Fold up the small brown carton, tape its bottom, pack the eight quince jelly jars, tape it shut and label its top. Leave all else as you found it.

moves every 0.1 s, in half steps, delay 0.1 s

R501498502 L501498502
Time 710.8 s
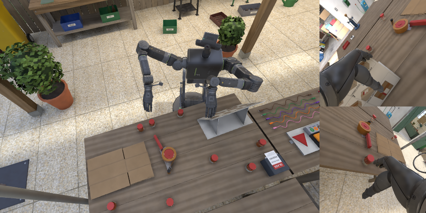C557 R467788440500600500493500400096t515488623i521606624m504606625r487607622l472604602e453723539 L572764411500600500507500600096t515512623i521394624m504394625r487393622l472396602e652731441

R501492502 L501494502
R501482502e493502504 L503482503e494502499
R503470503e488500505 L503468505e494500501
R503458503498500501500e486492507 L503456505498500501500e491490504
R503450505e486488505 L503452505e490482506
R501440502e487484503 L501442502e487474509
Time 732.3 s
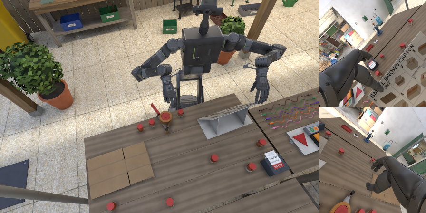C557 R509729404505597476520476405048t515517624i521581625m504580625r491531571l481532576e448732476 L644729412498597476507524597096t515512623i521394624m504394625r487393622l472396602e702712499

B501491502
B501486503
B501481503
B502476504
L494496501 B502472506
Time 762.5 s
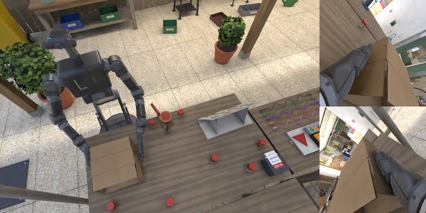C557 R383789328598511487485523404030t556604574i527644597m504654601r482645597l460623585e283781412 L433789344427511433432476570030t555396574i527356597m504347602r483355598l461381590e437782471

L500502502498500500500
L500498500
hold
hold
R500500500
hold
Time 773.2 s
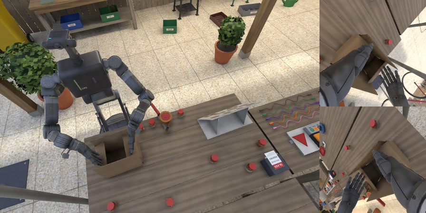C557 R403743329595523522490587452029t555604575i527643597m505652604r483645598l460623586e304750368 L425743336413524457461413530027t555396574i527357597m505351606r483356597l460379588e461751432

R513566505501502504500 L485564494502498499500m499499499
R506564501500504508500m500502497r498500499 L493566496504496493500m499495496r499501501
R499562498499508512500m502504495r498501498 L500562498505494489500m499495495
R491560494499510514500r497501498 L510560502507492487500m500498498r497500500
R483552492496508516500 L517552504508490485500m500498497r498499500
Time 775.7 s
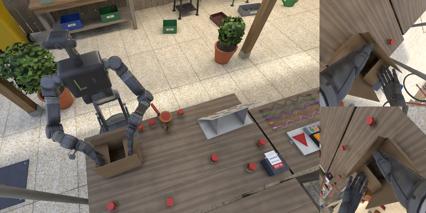C557 R405743329595523522489588453030t555604575i527643597m504654601r482647594l460623586e306750368 L423742336413523457462412530028t555396574i527357597m504349606r482353592l461379588e460750431

R484376498r501498503 L513372507r501502505
R482386508491492504500e507432465 L506390499496508484500
R476408523481480510500 L500420490492518465500r500502504
R471448544467466519500 L493460478489530446500r500501502
R469490560457456524500 L486498472487534437500r500500501
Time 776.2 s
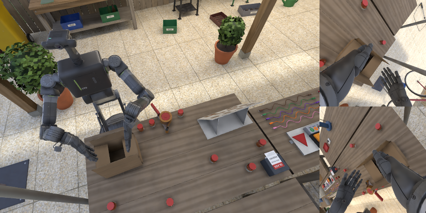C557 R400719333590531531491581442030t555604575i527643597m504653602r482645597l460623586e306736360 L425719334414538465450423539028t555396574i527357597m504349606r483355597l461379588e462732421

R471520569452450527500 L482520471484536432500l500501501
R470526571450448527500 L480524470484536430500l499498497
R471526575450448529500 L480524470482538430500
R471526575450448529500 L480526470482538430500
R473526576450450529500 L480528472484536430500
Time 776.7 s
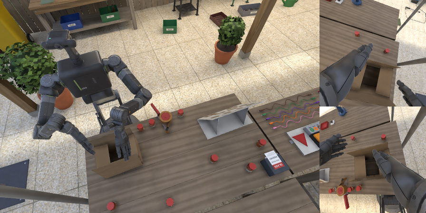C557 R392727351562566543507549413030t555604575i527643597m504653602r482645597l460623586e300733359 L421727327441579481433466566028t555396574i527357597m504349606r483355598l460379588e459724415

R475526578450448529500e480470491 L478526472484536430500
R473526578450450529500e474456488 L478528474484536432500
R473526578452450529500e482458487 L477528476484536432500
R472528580452448529500e488450489 L479528478485534437500
R474528580452450527500e500450490 L482524481487530445500
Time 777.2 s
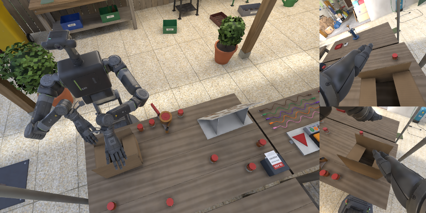C557 R383735369525593527539516409030t555604575i527643597m504653602r482645597l460623586e296724357 L418735320489597480451512587028t555396574i527357597m504349606r483355598l460379588e455720411

R476526574455454526500e505444489 L487520486490524458500
R480524565461460523500e516446492 L490514491491516469500
R484518550471468518500e516450496 L495506495494508482500
R489514538478476513500e512456495 L498502500498504493500
R492508523488486507500e507470498 Ll500498497
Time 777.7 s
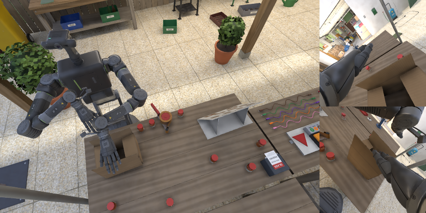C557 R378741382503600501565498424030t555604575i527643597m504653602r482645597l460623586e298711355 L417739317509596475468527591028t555396574i527357597m504349606r483355598l460379588e454720410

hold
R499498504 Ll500501501
Ll499498497
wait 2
Ll500497496
L501498504
R501498502
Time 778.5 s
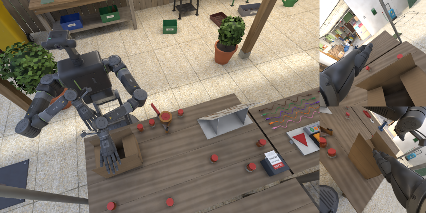C557 R377742383502600499567498425030t555604575i527643597m504653602r482645597l460623586e298710355 L417739317509596475468527591028t555396574i527357597m504349605r483355598l461380588e454720410

L501498504
hold
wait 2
Li499505506m500499499r501507507l502502503
Li497503505m499507507r502510510l505508508
Li497504504m499511510r503510510l504506506
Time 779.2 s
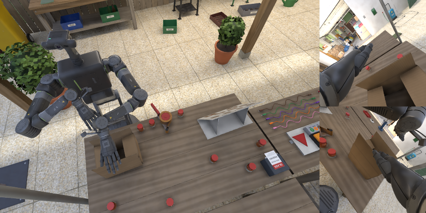C557 R377742383502600499566498425030t555604575i527643597m504653602r482645597l460623586e299710355 L417739317509596475468527591026t555396574i526359601m504350607r483361604l463382592e455720410

Li498510509m499511510r501511509l500509507
Li499510509m499512509r500511508l498510507
Li500511508m500512508r500512508l499510506
Li500511508m500513508r501512507l501510506
Li499512507m500513507r501513506l502510505
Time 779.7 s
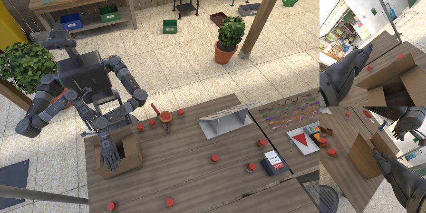C557 R377742383502600499566498425030t555604575i527643597m504653602r482645597l460623586e299710355 L417739317509596475468527591007t555396575i523378616m503371623r485379617l464397602e455720410

Li499512506m500513506r501513506l502510504
Li499512505m500514505r501513505l502510504
Li499513505m500512504r501513504l501509503
Li499513504m500510502r500508502l501507503
Li499512503m500507501r500505501l501506502
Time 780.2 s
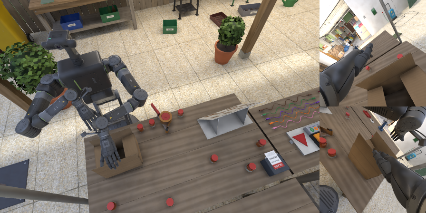C557 R377742383502600499566498425030t555604575i527643597m504653602r482645597l460623586e299710355 L417739317509596475468527591000t555396575i522398625m503391631r487399625l466412609e455720410

R503504503 L500504502m500505501r500504500
R511516505 L500514502i500505501m500506500
R523532508 L500526502i500504500r500503500
R533546508 L500538502m500504500r500504500e501514504
R539556510500502500500 L499546504i500503500m500504499
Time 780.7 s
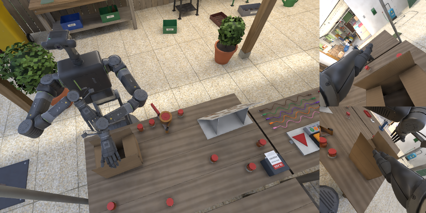C557 R381747384502600499566498425030t555604575i527643597m504653602r482645597l460623586e303713355 L417744317509596475468527591000t555396575i521409627m503400631r487404625l467416610e455722411

R541560510 L499552504i500504500m500504499r501503499
R536554503 L496546509500502500500m500504499r501503499
R528536486 L493532521i500503499m500505499r500503499
R521518474 L488516530504500501500i500503499m500505499r500504499
R514508468 L487506536506500501500i500503499m500505499r500504499
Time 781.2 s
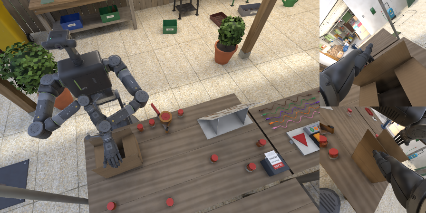C557 R390759382502600499566498425030t555604575i527643597m504653602r482645597l460623586e308720356 L416754321509597475468526591000t555396575i521414626m503408629r487410624l467416610e456728413

R512502470m500500501 L487500536507500504500i500503500m500504499r500504499
R509502471e488490497 L488500532507500504500i500502500m500504498r500504499l501502500
R508502475m499501499e490490498 L489502526508500502500i500505500m500503498r500504499l501503500
R507502481m499501498e492496498 L493500521506500501500i500508499m500503498r500504499l501505500
R503502486m498502498e498502501 L494500515504500501500i500509499m501505498r501505499l501505501
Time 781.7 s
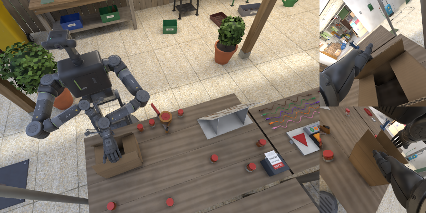C557 R392759376503600498566497425028t555604575i527643597m506650605r483645598l460623586e306719356 L413754327507598481468520592000t555396575i521414625m504413627r487414622l468417609e457728415

Rm498503496 Li500511499m501506498r501506499
Rm497504496 Li499512499m501507498r501506498l501504501
Rm497505494 Lm500508498r500506499l500502501
Rm496505493 Li499510500m500508498r500504499l500498500
Rm496505492 Li499508500r499500501l499496499
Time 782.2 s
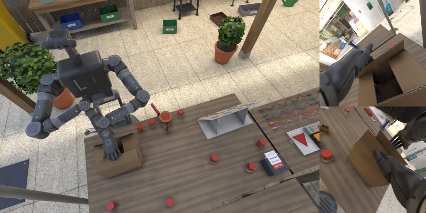C557 R392760376502600498566497425028t555604575i527643597m506651606r483645598l460623586e306720356 L413754328506598481468520593000t555396575i521420625m504419624r488420621l468420611e457729415

Rm496505492 Li500505501m499503500r499497502l499496499
R501500494m495506491 L496500509502500500500i500502501m499500501r499496502
R503506486m495506491 L493506519506500501500i501500500m499498502
R508516475m495506490 L489514528510500502500i501500499m500498502r500499499
R511526466m496506490 L487526536513500505500i501499499r501500499e505506505
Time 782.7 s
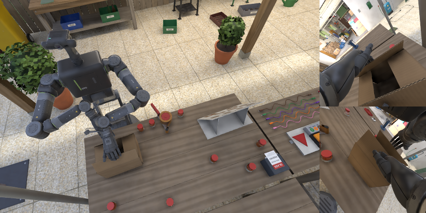C557 R393761374502600498567497425029t555604575i527643597m505651605r483645598l460623586e305720356 L412755330506599484467517593000t555396575i521415626m503414626r487415622l467416610e457729415

R511536462m496505490 L487538538515500506500m501503500r501502498
R511546464m496505490 L487548536519500507500i500504499m501507498r502503499
R507548471 L488552530519500507500i499508499m501509498r501504499
R505548481 L491550520517500506500i499510499m501511498r500501500
R502544490 L495542513514500503500i499509500r499499501
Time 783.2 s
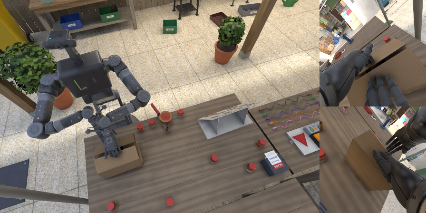C557 R395771366503600498566496425032t555604575i527643597m502658594r483646596l460623586e303726357 L410765337501600496467504594000t555396575i521420624m504414625r488419620l467416610e458733417

R501536496m499499502r499499501 L496530507i499505501r499498501
R498526500m501499503 L497520505
Rm501498504r498497503 Li500499501
R498508501i499500500m502497505r498496504 Li501494501
Rm502496505 Li502491501
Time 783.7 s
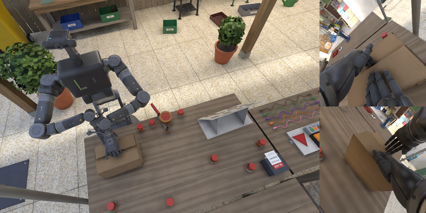C557 R396775366503600497566495425032t555604575i527644596m502658594r483647595l460623586e303728358 L409768338501600498467502594000t555396575i520421626m505423624r488417621l467416610e457734417

Rm503494508r498497504 Li503487500
R497504503m503496507 L500506498i504489500
R497492505i500499501m503495507e505486497 L501498496500500500500i503491499
R496474509m503494507r499496505 L501484494498500500500i501494498
R494452517503500503500m503494507r499496505 L505460487492500498500i498499498
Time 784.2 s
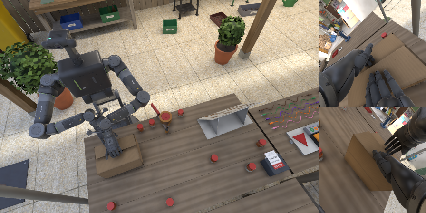C557 R396773366503600497566496425031t555604575i526643597m504656598r482645597l460623586e303726357 L409767338501600497467503594000t555396575i524410625m505424624r488417621l467416610e457733417

R489438526m503494507r499497504 L507440479487500495500i497505500
R487428536m502494507r500498502 L511428472485500494500i498506501
R486424540m501496505r501500499 L512426468487500495500i499505501e498460483
R487418536m499500501r501503496 L512420470491500496500e498454483
R489416528m498503497r501504496 L508416477492500498500
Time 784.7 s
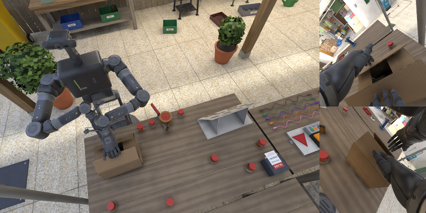C557 R393756373502600498566497425028t555604575i526643597m506650605r482641603l460623586e306718355 L412751330505599487467514593000t555396575i521417625m505423624r488417621l467416610e457725414

R493422521 L506422485
R496432517r500503496e510456494 L503432488496500499500
R497448514r500503497 L502446490
R495462511r500501498 L501462494
R496476507 L500476498
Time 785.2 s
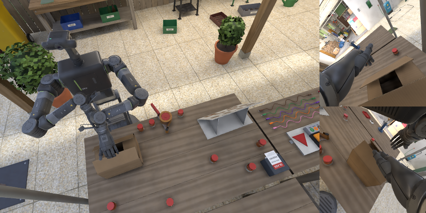C557 R391742377502600499566498425029t555604575i526643597m505653602r483645597l460623586e308709355 L413736327505599485467516593000t555396575i521417625m505423624r488417621l467416610e456718410

Rr500501498
Rr499502497 L500498502
hold
hold
R482496487498502500500 L516496518498502500500
R464492471497504497500r500503497 L536494540e545500536
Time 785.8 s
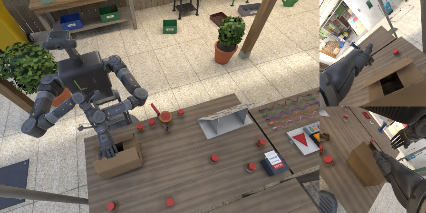C557 R391740376502600498566497425029t555604575i527643597m505653602r482643601l460623586e307708354 L414735327505599485468516593000t555396575i521417625m505423624r488417621l467416610e456718411

R440486450495506497500 L559490562496504499500
R428482439493508494500r500503496 L570488575496506499500
R416482430491510494500r500502497 L582490584496506499500
R409482424491510494500r500500499 L587486589496506499500
R409480424491510496500r500499501 L587488591497506497500
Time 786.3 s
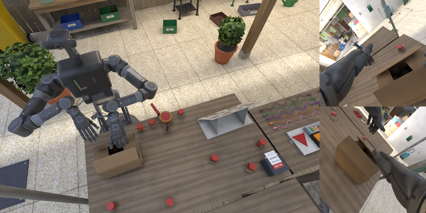C557 R373737360506599492560490421029t555604575i527643597m505653602r482646596l460623586e282709358 L432733345505598481472520594000t555396575i521417625m505423624r488417621l467416610e475720430

R410480422491510496500e384496546 L589486592497506497500e566494615
R411480425491510494500 L587488589498506500500e560488624
R410480422491510494500 L587486589498506500500
R409482424493510494500 L577488581498504500500
R411482425493510496500 L566488568496504499500
